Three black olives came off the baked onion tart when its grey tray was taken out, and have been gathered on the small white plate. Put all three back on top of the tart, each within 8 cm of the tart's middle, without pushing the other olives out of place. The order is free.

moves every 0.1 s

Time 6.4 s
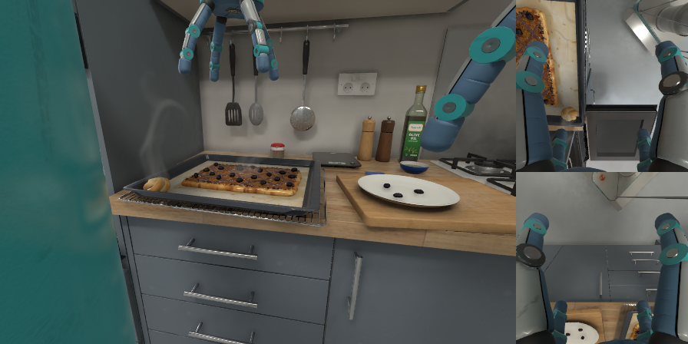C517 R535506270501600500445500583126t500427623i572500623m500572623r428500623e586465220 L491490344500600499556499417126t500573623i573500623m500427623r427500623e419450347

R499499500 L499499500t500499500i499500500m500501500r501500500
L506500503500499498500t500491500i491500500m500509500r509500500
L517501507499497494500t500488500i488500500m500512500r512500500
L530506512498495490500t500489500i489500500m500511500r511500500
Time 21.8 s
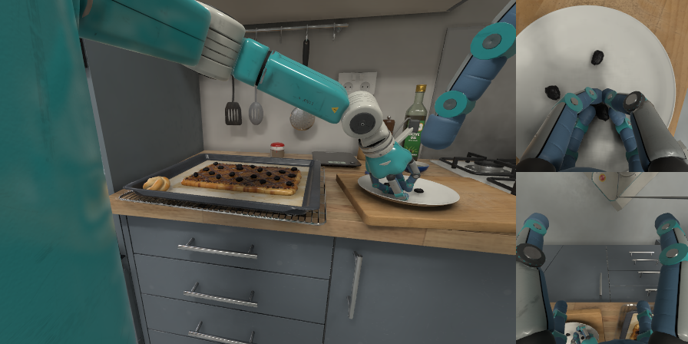C517 R535505270500600500445500583126t500427623i572500623m500572623r428500623e586465220 L579548371563575519571454447013t500507624i507500624m500481623r481500623e480478355

Lt500497498i495500497m500504499r504500499
Lt500497498i494500497
L500497499t500497498m500504499r504500499
L499495499
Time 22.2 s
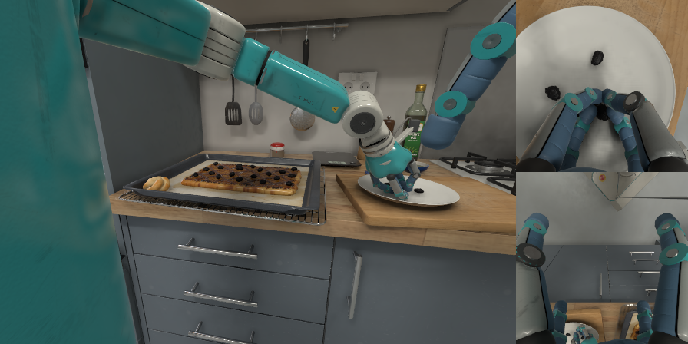C517 R535505270500600500445500583126t500427623i572500623m500572623r428500623e586465220 L579548371563575519571454447010t500507624i506500624m500484622r484500622e480478355

L499492499
L499489500t500497498
L498485500
L494479501t500497499i497500499m500502501r502500501
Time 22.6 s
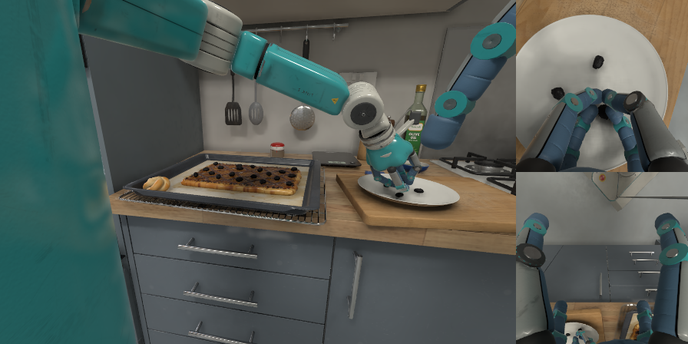C517 R535505270500600500445500583126t500427623i572500623m500572623r428500623e586465220 L579543371563575519571454447009t500507623i506500624m500485622r485500622e478476356

L493479502
L496487501i497500499m500503501r503500501
Lm500504501r504500501
Lt500497499m500505500r505500500
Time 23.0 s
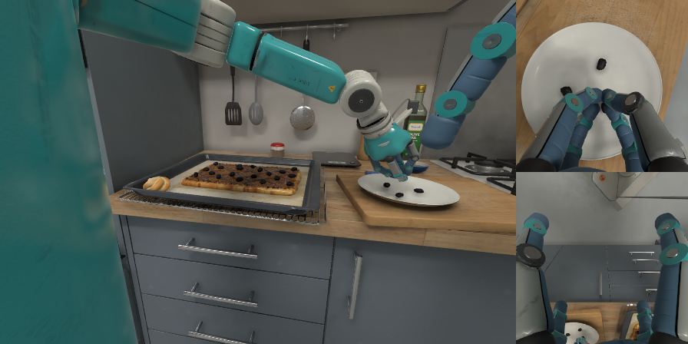C517 R535505270500600500445500583126t500427623i572500623m500572623r428500623e586465220 L577539372563575519571454447006t500507624i507500625m500488624r488500624e476473356

Lm500505500r505500500
L499499501500497500500t500509499i509500499m500497500r496500500
L499498503500493500500t500514499i517500499m500487500r487500500
L500498506500488499500t500517499i521500499m500482499r483500499
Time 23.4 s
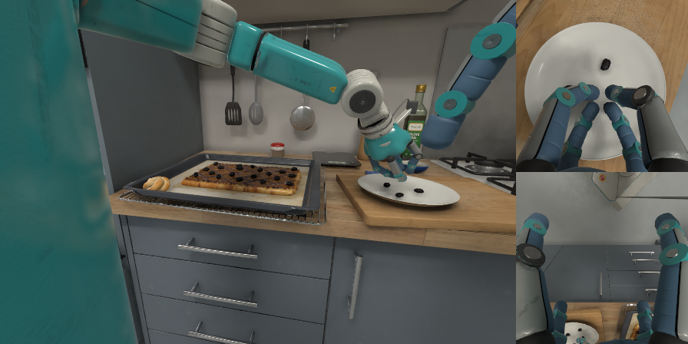C517 R535505270500600500445500583126t500427623i572500623m500572623r428500623e586465220 L577539373562575523575454452020t500517623i516500624m500484623r483500623e477473356

L501497509501484499500t500515500m500486500r486500500
L501497511501482499500t500509500i509500500
L502496512501481498500e511500496
L502497513501480498500i501500500
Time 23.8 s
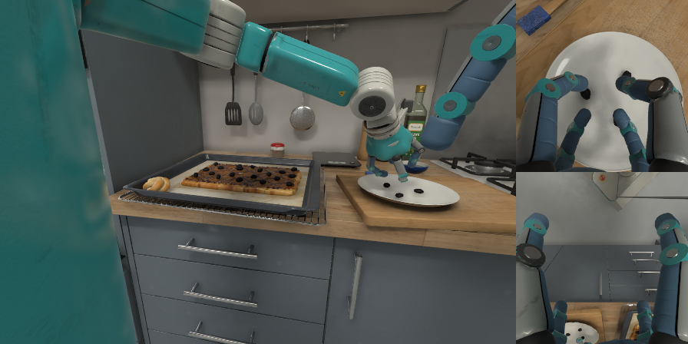C517 R535506270500600500445500583126t500427623i572500623m500572623r428500623e586465220 L578539379555574540584452474042t500528623i528500624m500473623r473500623e480474355

L502497512501480499500t500499500
L501499512501481499500t500499500i499500500
L502499512501481499500
L502500511501482499500
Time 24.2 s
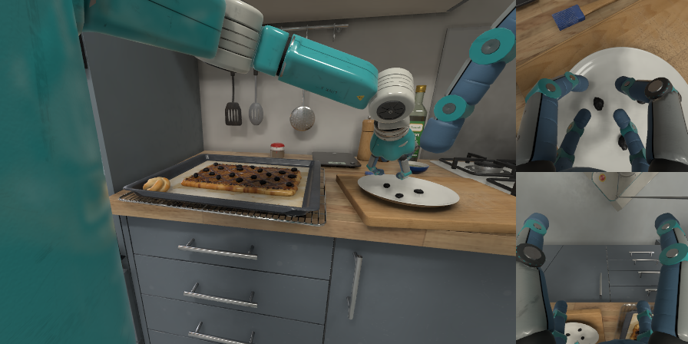C517 R535506270500600500445500583126t500427623i572500623m500572623r428500623e586465220 L579539385542573554587452498041t500527623i528500623m500473623r472500623e487476352

L502500510501484499500
L501500508501486500500
L500501505501490500500
L500500503501494500500
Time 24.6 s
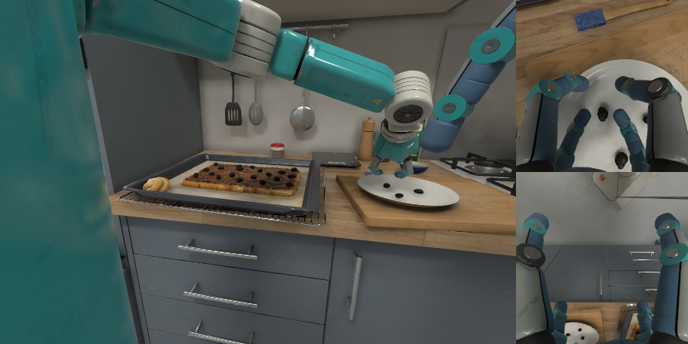C517 R535506270500600500445500583126t500427623i572500623m500572623r428500623e586465220 L579540388531572562586451513041t500527623i528500623m500473623r472500623e493478349

L499499501500497500500
hold
hold
hold
L498508497500505500500t500498500i498500500m500501500r502500500
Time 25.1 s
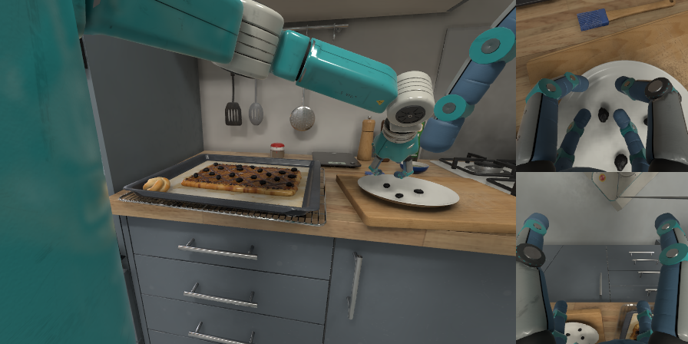C517 R535506270500600500445500583126t500427623i572500623m500572623r428500623e586465220 L579540388530572562586451515041t500527623i528500623m500473623r472500623e494479348

L497516496500509500500t500497499i496500499m500504499r504500499
L497517497500507500500t500497500i496500500m500504500r504500500
L499511499t500498499i496500499m500503499r503500499
L500507499t500498499m500502499r503500499
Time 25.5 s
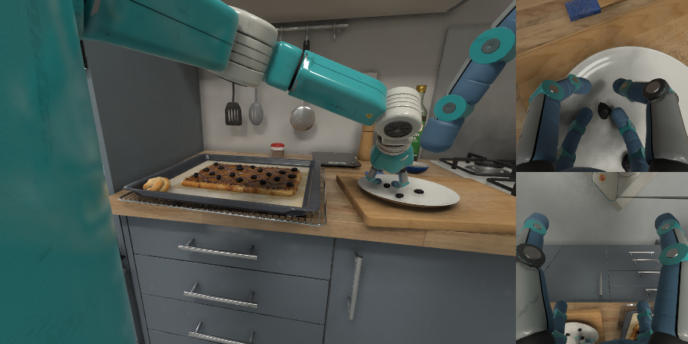C517 R535506270500600500445500583126t500427623i572500623m500572623r428500623e586465220 L579547387536572559587451507035t500524623i524500623m500476623r476500623e492482349

L500504499t500499500m500502500
L499502499t500499500i498500499m500502499r502500499
L499500500m500502500
Lt500499501i500500501m500500501r500500501
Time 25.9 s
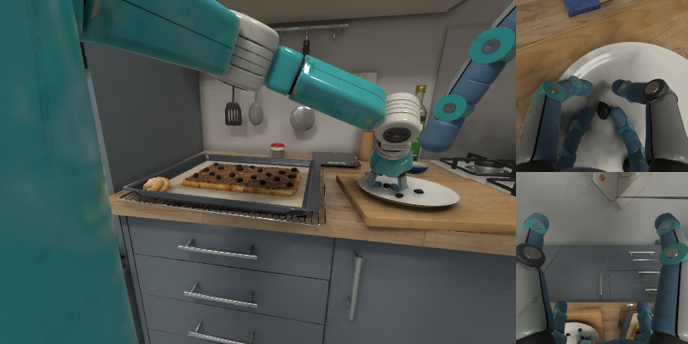C517 R535506270500600500445500583126t500427623i572500623m500572623r428500623e586465220 L579549387536572559587451507031t500523622i522500622m500478622r478500622e493483349

Lt500499500i499500500m500501500r501500500
Lm500502500r501500500
Li501500500m500499500r500500501
Lt500500501i501500501m500499501r499500501
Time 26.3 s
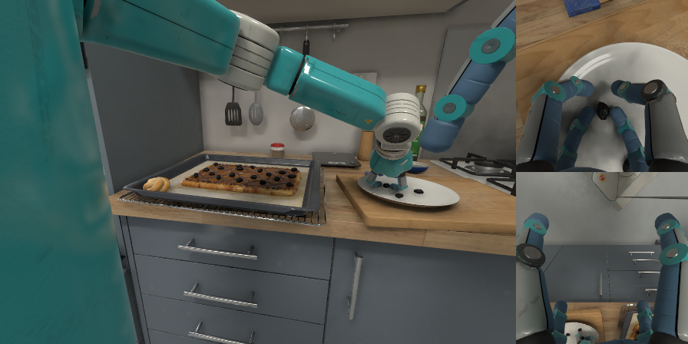C517 R535506270500600500445500583126t500427623i572500623m500572623r428500623e586465220 L579549387536572559587451507030t500522623i522500623m500478623r478500623e493483349

L500500499
L500501499
hold
Lm500499500
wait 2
Lt500494500i495500500m500504501r504500501
L499500499
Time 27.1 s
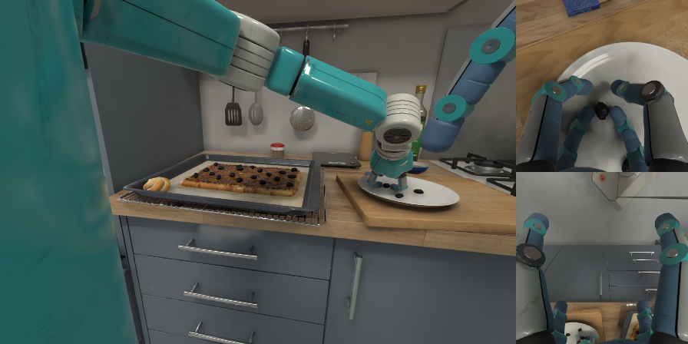C517 R535506270500600500445500583126t500427623i572500623m500572623r428500623e586465220 L579549387536572559587451507028t500521624i522500623m500480623r480500623e493483349

Lt500494499i494500499m500504500r504500500
Lt500494500i494500500m500500499r500500499
Lt500494500i495500500
Lt500495500i495500500r499500500
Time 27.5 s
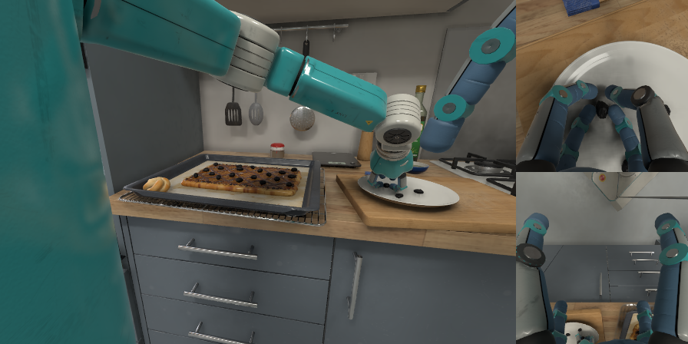C517 R535506270500600500445500583126t500427623i572500623m500572623r428500623e586465220 L579549387536572559587451507018t500513624i515500623m500482623r482500623e493483349

Lt500494500i494500500
Lt500494500i495500500m500499501
Lt500494500i494500500
Lt500495499i494500499
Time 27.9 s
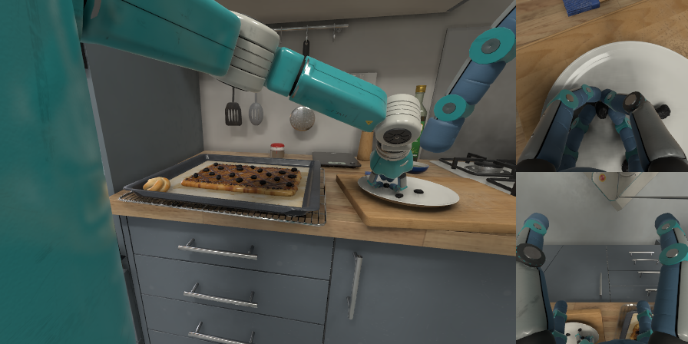C517 R535506270500600500445500583126t500427623i572500623m500572623r428500623e586465220 L579549387536572559587451507011t500506624i510500624m500481623r481500623e493483349

Li493500499m500499500
Lt500497498i495500497m500503499r503500499
hold
hold
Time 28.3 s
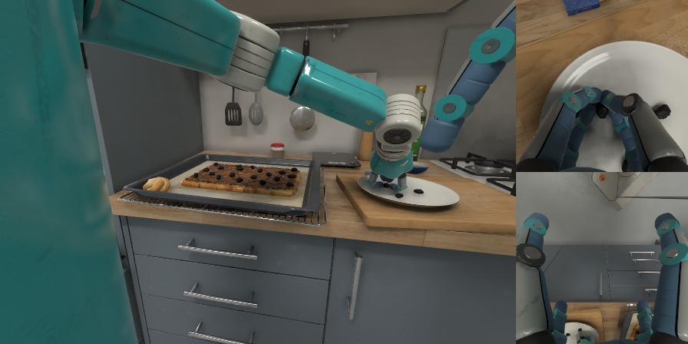C517 R535506270500600500445500583126t500427623i572500623m500572623r428500623e586465220 L579549387536572559587451507009t500505623i508500624m500482623r482500623e493483349

hold
hold
hold
Li496500498
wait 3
Li497500498
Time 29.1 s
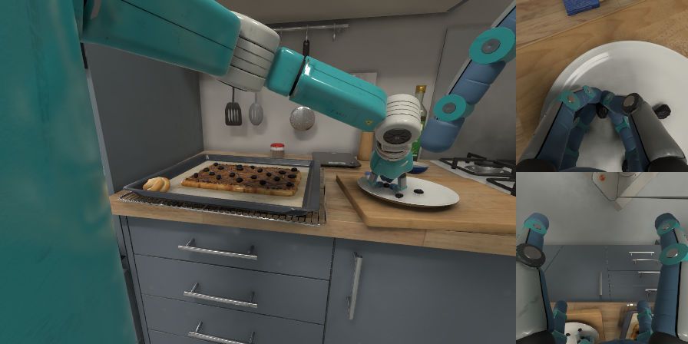C517 R535506270500600500445500583126t500427623i572500623m500572623r428500623e586465220 L579549387536572559587451507009t500505623i509500623m500482623r482500623e493483349

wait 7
Lt500499498
hold
hold
Lt500498499
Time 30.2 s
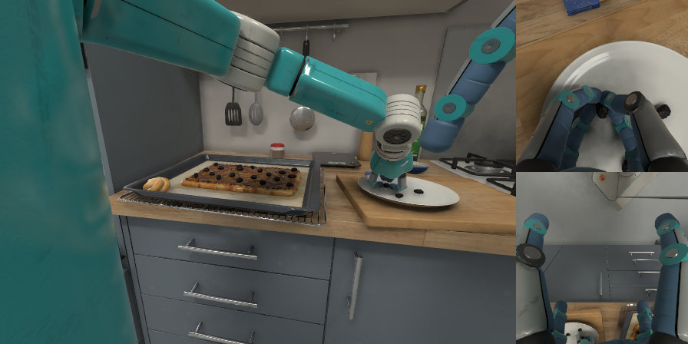C517 R535506270500600500445500583126t500427623i572500623m500572623r428500623e586465220 L579549387536572559587451507010t500505622i509500623m500482623r482500623e493483349

hold
hold
hold
hold
hold
Li497500499
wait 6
Li498500498
hold
hold
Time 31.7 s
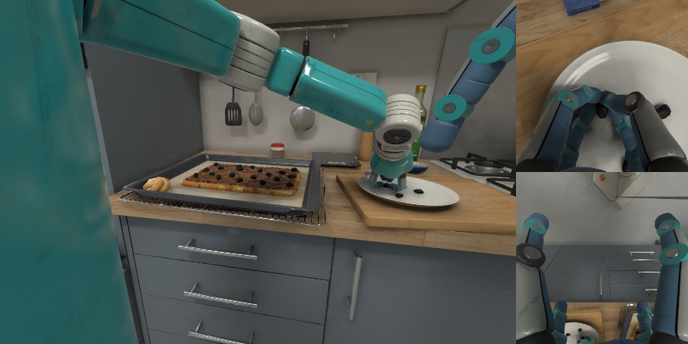C517 R535506270500600500445500583126t500427623i572500623m500572623r428500623e586465220 L579549387536572559587451507009t500505622i509500623m500482623r482500623e493483349

hold
Li497500499
hold
hold
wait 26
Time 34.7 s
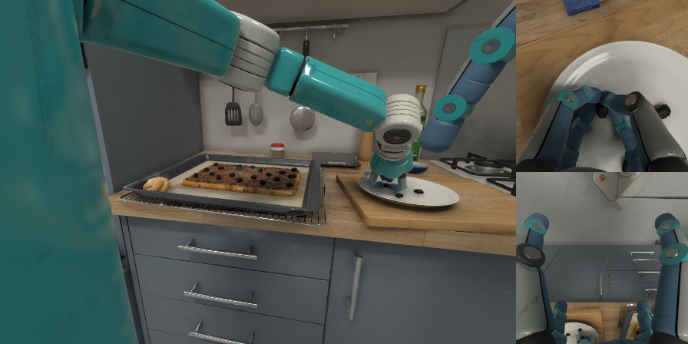C517 R535506270500600500445500583126t500427623i572500623m500572623r428500623e586465220 L579549387536572559587451507009t500505622i509500623m500482623r482500623e493483349

hold
hold
L499498499
hold
L499497500
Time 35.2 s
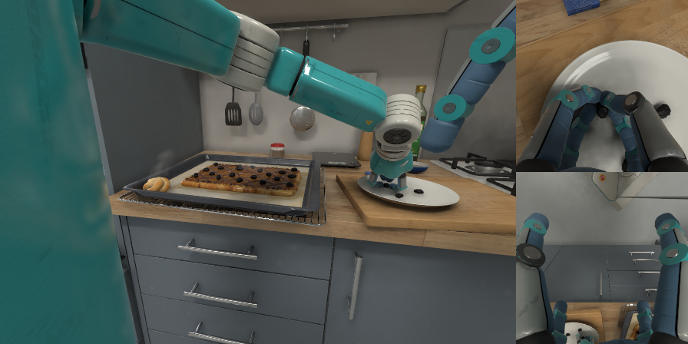C517 R535506270500600500445500583126t500427623i572500623m500572623r428500623e586465220 L579549387536572559587451507009t500505622i509500623m500482623r482500623e493483349

L499495500
L499494499
L500492499
L500489500
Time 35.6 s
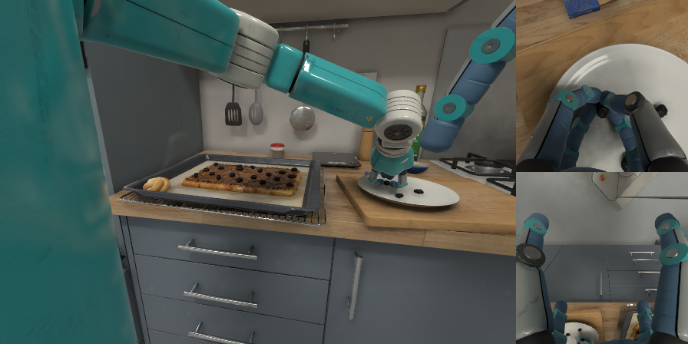C517 R535506270500600500445500583126t500427623i572500623m500572623r428500623e586465220 L579547387536572559587451507009t500505622i509500623m500482623r482500623e492482349

L499486500
L495481500
L492478500
L494484501
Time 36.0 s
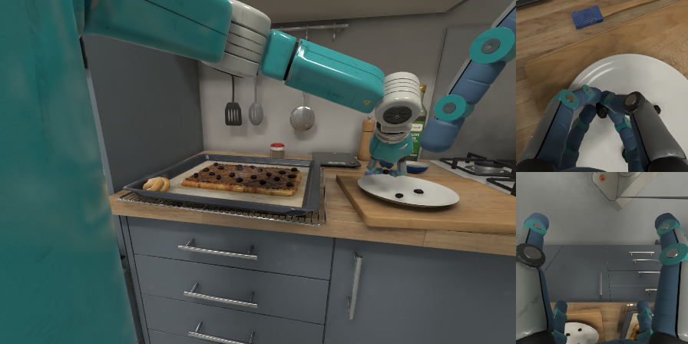C517 R535506270500600500445500583126t500427623i572500623m500572623r428500623e586465220 L577539387536572559587451507009t500505622i509500623m500482623r482500623e490478351

L497494500
hold
hold
hold
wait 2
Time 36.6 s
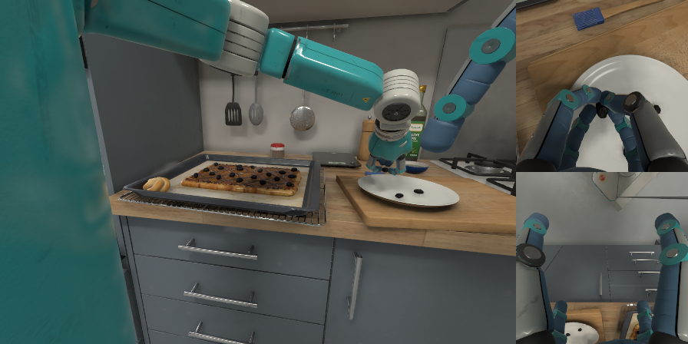C517 R535506270500600500445500583126t500427623i572500623m500572623r428500623e586465220 L577539388536572559587451507009t500505622i509500623m500482623r482500623e489477351

hold
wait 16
L491491498500499500500t500499499e494490504
L481483496500498500500
L469476495499497500500
